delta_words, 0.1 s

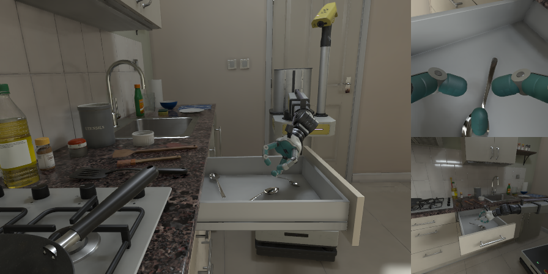R 209 325 795, -63 48 -61, -57 24 79, 32, tips 0 -22 132, 19 11 132, -24 14 134. Camera 1198, -1 25 97, 100 4 0

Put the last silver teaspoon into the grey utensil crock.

R left 18 up 14 away 20 tipaway 7 cw 8 tipleft 10 close 2t500498500i501501500m504497498
